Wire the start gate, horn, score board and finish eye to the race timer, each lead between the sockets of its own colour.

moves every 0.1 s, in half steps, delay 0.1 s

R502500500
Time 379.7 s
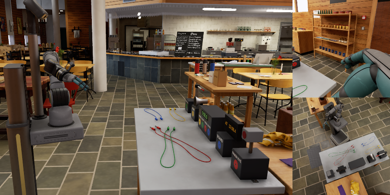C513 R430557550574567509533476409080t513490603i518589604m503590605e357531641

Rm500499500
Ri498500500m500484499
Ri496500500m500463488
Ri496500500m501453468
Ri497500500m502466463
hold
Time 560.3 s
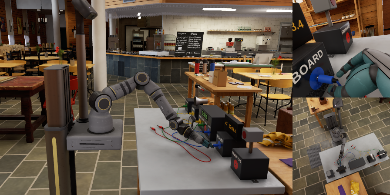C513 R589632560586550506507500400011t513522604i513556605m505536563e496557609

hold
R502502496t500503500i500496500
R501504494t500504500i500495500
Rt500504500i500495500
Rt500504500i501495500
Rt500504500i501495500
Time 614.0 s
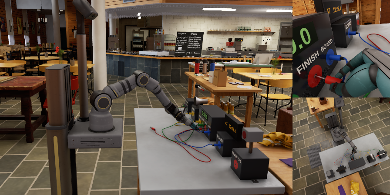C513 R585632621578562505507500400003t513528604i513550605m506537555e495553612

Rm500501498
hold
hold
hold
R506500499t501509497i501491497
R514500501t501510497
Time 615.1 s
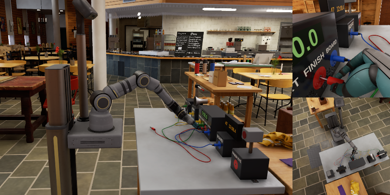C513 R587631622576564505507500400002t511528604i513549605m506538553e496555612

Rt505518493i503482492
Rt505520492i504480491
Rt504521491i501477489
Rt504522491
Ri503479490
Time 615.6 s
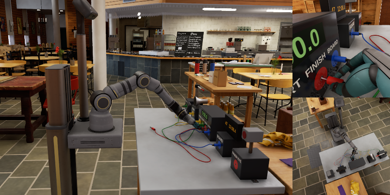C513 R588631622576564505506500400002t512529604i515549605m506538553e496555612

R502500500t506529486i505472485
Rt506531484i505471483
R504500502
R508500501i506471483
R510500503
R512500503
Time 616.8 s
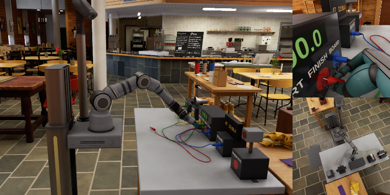C513 R589631622576564505506500400001t511530604i514549605m506538553e497557612

hold
R506500499t504516494i503484493
R504500500t499500500i500499500
R502500498t500499500i499500500
Rt500498500i499501500
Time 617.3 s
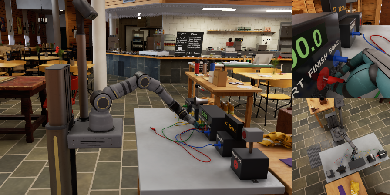C513 R589631622576564505507500400003t511528604i514551606m506538553e497556612

Rt501498500i500501500
Rt500498500i500502500
R500500498500500498500t501494500i500505499m500499504
R496500498500500496500t501495500i499505499m500499503
R486502497501500490500i499503500m499500505
R476506496502500482500m499500505
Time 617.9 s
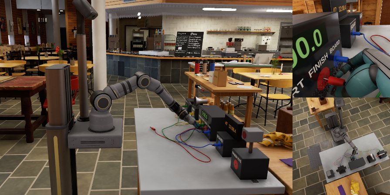C513 R589631622577563505507500400011t512522604i513556605m506537556e496556612

R467508495501500474500m500500503
R465508493501500472500t501500501m500500502
R474506497502500478500m500500502
hold
Rm500500502
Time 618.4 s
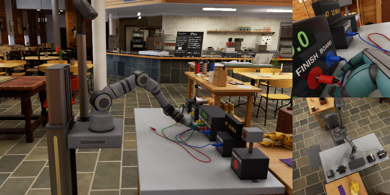C513 R583632621586551506507500400012t513522605i513557605m505537560e494555616

hold
hold
Rm500500501
Rt500504500i500496500
R502500498500500502500t500506500i500494500
Rt500506500i501494500
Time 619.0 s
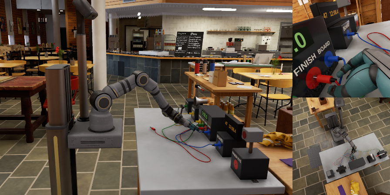C513 R583632621587550506507500400008t513525605i513554606m505537562e494555616

R504500498t500506500i501494500
R502500498t500503500i500497500
Rt500506498i501494498m500500499
Rt500503500i500498500m499500500
Rt500504499i501496499m500500499
Rt500508498i501492498m500500498
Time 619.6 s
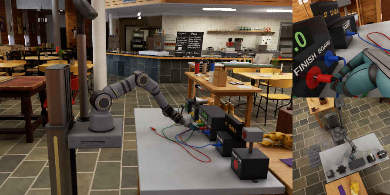C513 R583632621586550506507500400000t513531605i513548606m505537562e494555615

Rm500500497
Rt501505498i501495498
R502498498m500500497
R506496499t500504499
R510496501t500505499i501494499m500500498
R512496501t501506498i501493498m500500498
R512498501t501507498i501492498m500500498
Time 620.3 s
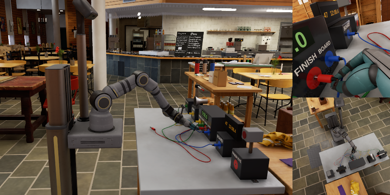C513 R584632621586550506507500400000t512533604i514547606m505537557e494555615

Rm500500498
hold
Rt501505499i501494498
Rt501504499
Rt501503499i501495498m500500501
Ri501496499m500500502
R514498503t501502500i500497499m500500503
R520498504
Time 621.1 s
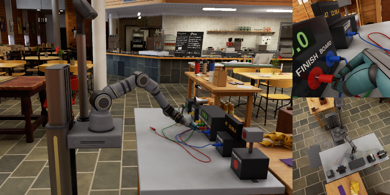C513 R584632622586550506506500400000t512533604i513547606m505537557e495556615

R527498505m500500502
R531498505500498500500m500500502
R535500505t501502499i500497499
R533500505
Rm500500501
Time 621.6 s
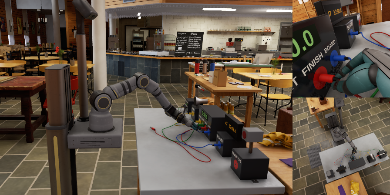C513 R587632622586551505506500400000t511533604i513548606m505537559e496558615

Ri501496499
R512498503t502505499i501490498
R494498497t504509498i502486496m500500497
R481494494i502487496
R477496492t503507498i502490497
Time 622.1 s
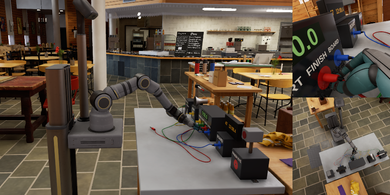C513 R589633622586551506507500400000t512532605i513549606m505537558e496558615

R477494494t501506498i501493497m500500498
Rt501505498i501494498
Rt501503499m501500500
Rm500500501
Ri501498500m500500502
Rt500503500i500498500m500500502
hold
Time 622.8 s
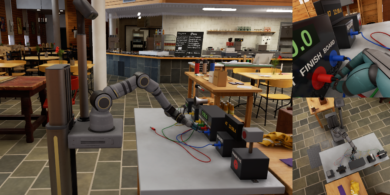C513 R587632622586551506507500400000t512532604i514546606m505537558e495556615

R498498498t501499500i500501500m500500502
R500500498t501493500i500508500m500500503
Rt500489499i499512499m500500503
Rt500490499
hold
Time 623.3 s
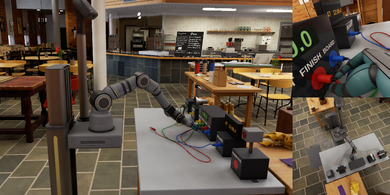C513 R586632622586550506507500400011t512523605i513556605m506537562e495557615

Rt500497500
R498494498
R492486497
R478470496
R459458496500496498500
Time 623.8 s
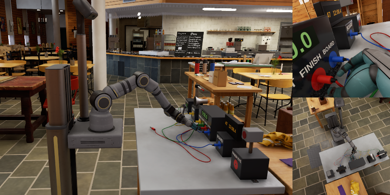C513 R585631621586551506507500400015t512520604i513558605m506537562e494555615

R439450496502484496500
R423450498501466492500
R413460497503444488500
R408472501505426487500
R406482501505412491500
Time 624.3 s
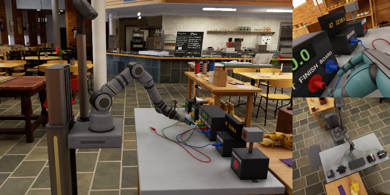C513 R572621622585545528532499405015t512520604i513558605m506537562e485538611

R406490505504406498500
R406496507500402504500
R407500511497402508500
R407502511491402511500
R409504513483404512500
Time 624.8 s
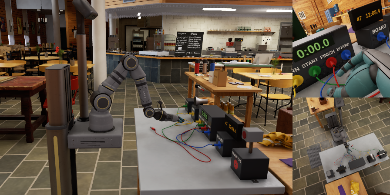C513 R553620625551545573582500443015t512520605i513558605m506537562e479529599

R411506513477404510500
R415508512471406509500
R419512514464408506500
R421514514458410502500
R425516513453412497500
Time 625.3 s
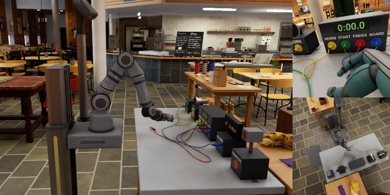C513 R534622629499562578600500501015t512520605i513558605m506537562e475525591

R429516513453418491500
R441516512459430488500
R455512511467448489500
R473508507479466492500
hold
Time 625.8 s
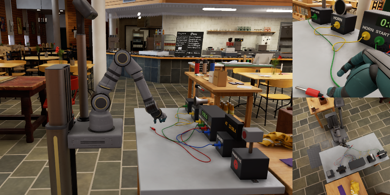C513 R522626630474581553590500544015t512520605i513558605m506537562e471523591

hold
hold
hold
hold
R497510508
R492522521500498500500
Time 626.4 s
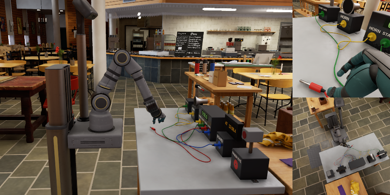C513 R521626631473582551588500547015t512520605i513558605m506537562e471523592

R484542538500496500500
R479556548500494500500
R478562546500494500500
R483560536
R490546521
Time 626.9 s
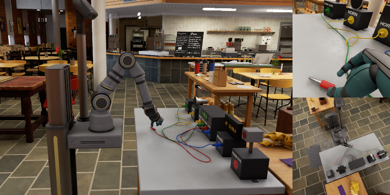C513 R518636639471582550587500550015t512520605i513558605m506537562e478528596

R495532511
R498518504
hold
hold
hold
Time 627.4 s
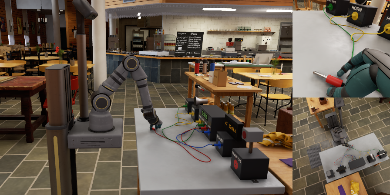C513 R517640640471582550587500550015t513520604i513558605m506537562e482530597

Rt500504500i500498500
Rt500506500i500496500
Ri500496500
Rt499505500i500496500
Rt499505500i500496500
Rt499505500i500495500
Rt499506500i501495500
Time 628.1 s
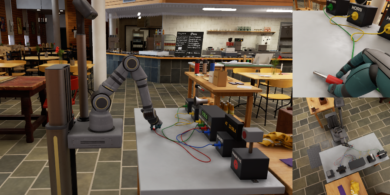C513 R517640640471582550587500550006t514526605i513553605m506537562e482530597

Rt499506499i501495500
Rt499506498i501495498
Rt500513495i502488495m500500498
Rt501520492i503482492m500500497
Rt501520491i503482492
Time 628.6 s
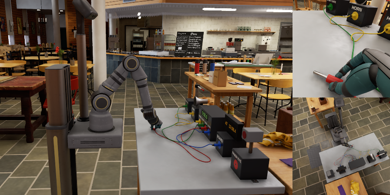C513 R517640640471582550587500550002t514529605i513550605m506537561e482530597

Rt500514495i502487495m500500497
Rt499508497i501492497
Rm500500497
Rt500510497i502491497
Rt500509498i501492498m500500497
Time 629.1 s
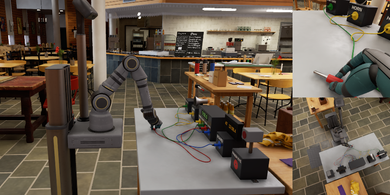C513 R517640640471582550587500550002t514529604i513550605m506537556e482530597

hold
Rt500510497i501490497m500500498
Rt500512496i502488496m500501498
Rt500514495i502486495
R500496498t501516494i503485494
R500490498t501517493i503483493
R502476498t501515494i503485494
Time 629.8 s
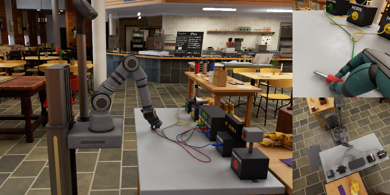C513 R517640640471582550587500550002t514530604i513550605m506538553e481530597

R503462494500502502500t500509497i501491497
R514448475503510510500t500508497i501492497
R525442445508522519500
R543444405513540531500
R557452370518556540500
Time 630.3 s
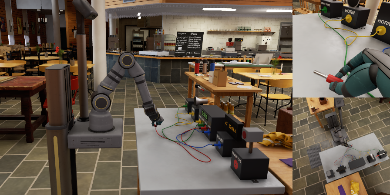C513 R520631633470578555591506541003t514529604i513550605m506538553e475525592

R567460347522568542500
R570466336524574538500
R570472332523576532500
R570476330523576526500
R570480330520576518500t500509497i501491497
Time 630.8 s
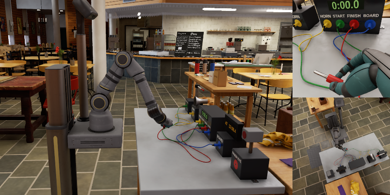C513 R534623603485562577596527498003t514529604i513550605m506538553e475525583

R570482332517576512500
R568486333513576507500t501511496i502489496e516514474
R568490335506576503500t501513495i502487495
R568494335500574500500t501515495i503485494
R570498336494572499500t501517494i503483493
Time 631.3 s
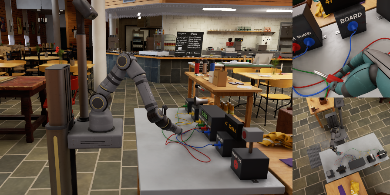C513 R549621571523555580582534454002t514529604i513550605m506538553e478528578

R570502338488570499500t501519493i503481492
R570506338482570500500
R573508340474568501500t502518493
R573512342468568505500t506517493i495482491
R573516346463566510500t505515494i493488494
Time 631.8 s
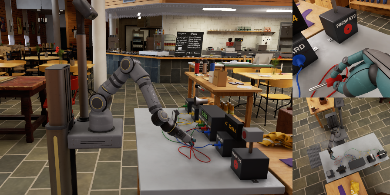C513 R564622538555563555552526419000t511541600i519538601m506538553e484533574

R572520352459564514500
R573526364456560520500t504490505i497510505m499498510
R575528380458556522500t505494505i498507505
R576526410466544519500t506496504i499505504
R574524440477530514500t504501501i500497500
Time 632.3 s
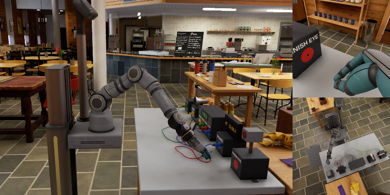C513 R578628511559579513515505401000t511535604i513546606m505536562e494545569

R559518470487518509500t502507498i501491497m500501500e518558454
Rt502515494i503484493m500500498
Rt502513495i502487495m500500497
Rt502505499i501496499
Rt502504499i501497499m500500497
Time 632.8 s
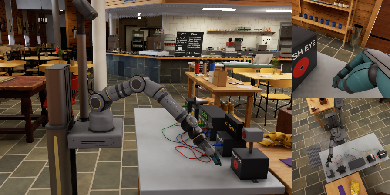C513 R585630507557582504507500400000t511536604i514544606m505536560e496553563

hold
Rt501504498m500500498
hold
R495490511500498500500t501501499i500499499
R488478525500496500500t501493500i499507500m500500502
R479462556500490500500t501485500i499514500m500500505
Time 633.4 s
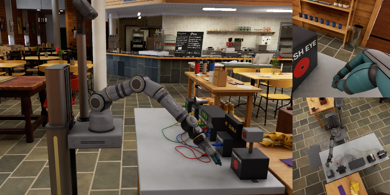C513 R585629508557582504508500400000t512534604i514545605m505536558e496551564

R468450586500484500500t501485500i499514500m500500502
R459454613500480500500t500490500i499510500m500500502
R450468626500478500500m500500502
R445490632502476502500m500500502e491478676
R445506632502476502500
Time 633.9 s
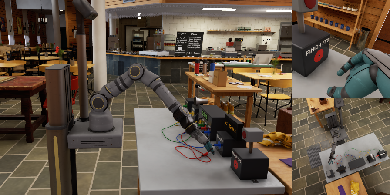C513 R577623529555582512521500402015t513520604i513560605m505536562e493540587

R453514613502480498500
R466518588500484498500
R480514558
R491510531500494498500
hold
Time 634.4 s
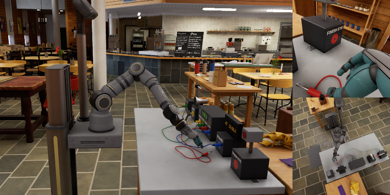C513 R571626546554582518530500405016t513519604i513560605m505536563e491544609

hold
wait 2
Rt500501500
R510504503501496494500
R521510506505494487500
R535522511506490481500
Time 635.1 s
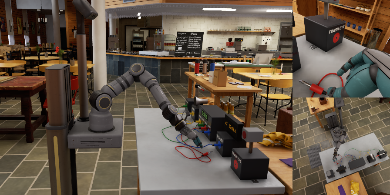C513 R571626547556581519532500405015t513520604i513560605m505536563e492547611

R541534512508488477500e535584525
R537548510506490479500
R527556507505492485500
R515556505
R506550501
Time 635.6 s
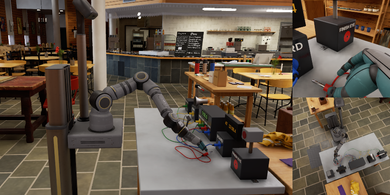C513 R578634549563573526538500407015t513520604i513560605m505536563e498561614

R502538500
R500526500
hold
hold
hold
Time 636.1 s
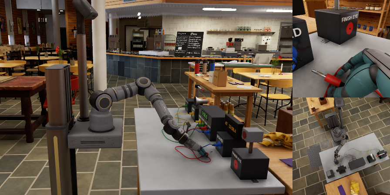C513 R578640549564572526538500408015t513520604i513560605m505536563e499566614

hold
Rt500502500i500498500
Rt500504500i500496500
hold
Rt500504500i500496500
Rt500503500i500496500
Rt500503500i500496500
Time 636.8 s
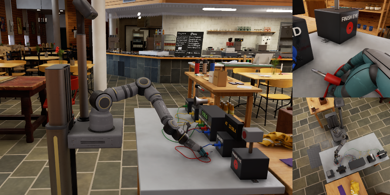C513 R578640549564572526538500408008t513525604i513556606m505536563e499566614

Rt500503500i500496500
Rt500503500i500496500
Rt499504500i500495500
Rt500502499i500497499
Rt501509497i502490496m500500498
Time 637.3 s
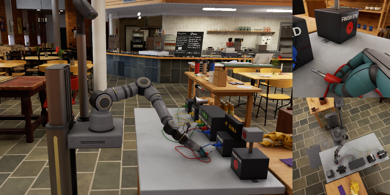C513 R578640549564572526538500408003t513528605i513551606m505536563e499566614

Rt501517494i503483493m500500497
Rt501513495i502487495
Rt501508498i501493498m500500497
hold
Rm500500497
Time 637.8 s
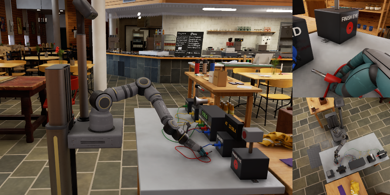C513 R578640549564572526538500408002t513528604i513550605m505537558e499566614

Ri501492497
hold
Rm500500497
hold
hold
R500496498m500501498
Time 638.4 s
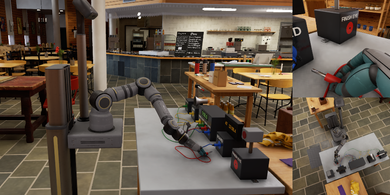C513 R578640549564572526538500408002t513528604i513550605m505537554e499566614

R500490498
R500476498e496484498
R500462496e492472499
R500440480500504502500e489450487
R502424458498510504500
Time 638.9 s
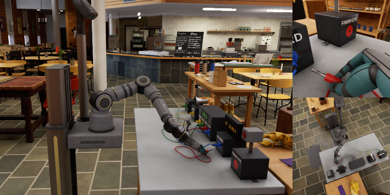C513 R578635548564572526538500407003t513528604i513550605m505538553e498562614

R502418419499518508500
R503422385497526512500
R503444363495530515500e492418362
R504468353496530517500e485432327
R508494355493530515500t501509497e481460309
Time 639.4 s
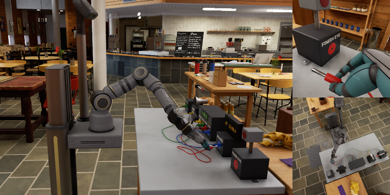C513 R579624528561578515523502403003t513528604i513550605m505538553e497546593

R514512360493528513500t501511496i502490497e482498315
R527522387495524509500t501513495i502488496e491530350
R539532424499518506500t501515495i502486495e503554391
R544530459t502516494i503483493
R542524482t502518493i503482492
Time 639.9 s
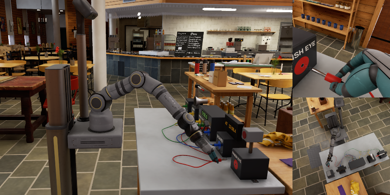C513 R584629508557582504508499400002t513529604i513550605m505538553e496551565

R529514493t502517493
Rt502515494i503485494
Rt501509497i502491497
Rt501507498i501493498
R502500502
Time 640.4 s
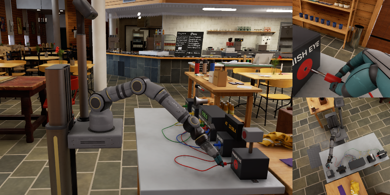C513 R588631507557582504507500400003t513528604i514550605m505538553e497555563

hold
hold
R502500500500500502500
R506502499499500508500
R510502499499502512500
R510502501499502514500
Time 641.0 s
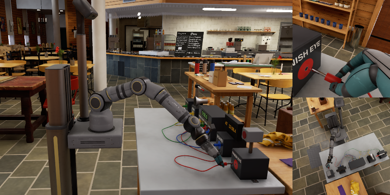C513 R588631507555583504507500400003t513528604i513550605m505538553e497556562

R508502499499502512500
hold
hold
hold
hold
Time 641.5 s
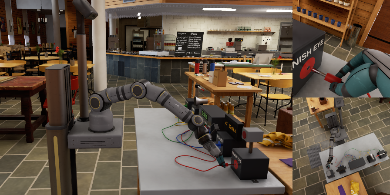C513 R590631507550587503506500400003t513528604i513550605m505538553e497559560

hold
hold
R500498502
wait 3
R502500502
R504500502
R510500501
R512500501
R512500501
